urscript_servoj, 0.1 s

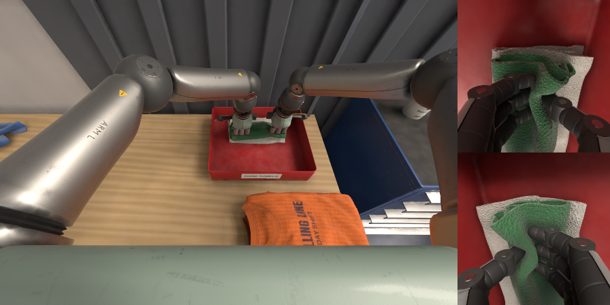R joints 93 28 -122 80 -50 -6 -36, 661 -204 856, 29 0 -96, -96 0 -29, 9, tips 0 -19 144, 23 3 145, 0 7 146, -23 1 146. L joints 89 -9 -123 55 -56 1 -20, 657 -53 854, 29 0 -96, 96 0 29, 10, tips 0 18 144, 23 -6 145, 0 -10 146, -23 -4 146. Torso joints 779. Base. Head 0 57. Camera 126 -2 1491, 54 0 -84, 0 -100 0
servoj([1.6238, 0.4857, -2.1370, 1.4021, -0.8664, -0.1043, -0.6336]) # right
rq_move(237) # right
set_thumb([0.000, -0.019, 0.144]) # right
set_index([0.023, 0.003, 0.145]) # right
set_middle([0.000, 0.007, 0.146]) # right
set_ring([-0.023, 0.001, 0.146]) # right
servoj([1.5536, -0.1579, -2.1393, 0.9678, -0.9711, 0.0169, -0.3458]) # left
rq_move(234) # left
set_thumb([0.000, 0.018, 0.144]) # left
set_index([0.023, -0.006, 0.145]) # left
set_middle([0.000, -0.010, 0.146]) # left
set_ring([-0.023, -0.004, 0.146]) # left
set_torso([0.779])
set_base([0.000, 0.000, 0.0000])
set_head([0.0003, 0.9996])

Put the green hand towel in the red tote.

servoj([1.6149, 0.4629, -2.1356, 1.3467, -0.8871, -0.0476, -0.6510]) # right
rq_move(255) # right
set_thumb([0.000, -0.007, 0.140]) # right
set_index([0.023, -0.002, 0.143]) # right
set_middle([0.000, 0.001, 0.143]) # right
set_ring([-0.023, -0.005, 0.143]) # right
servoj([1.5393, -0.1826, -2.1467, 0.8932, -0.9855, 0.0834, -0.3833]) # left
rq_move(255) # left
set_thumb([0.000, 0.005, 0.139]) # left
set_index([0.023, -0.002, 0.143]) # left
set_middle([0.000, -0.003, 0.143]) # left
set_ring([-0.023, 0.003, 0.144]) # left
set_base([0.000, 0.000, -0.0002])
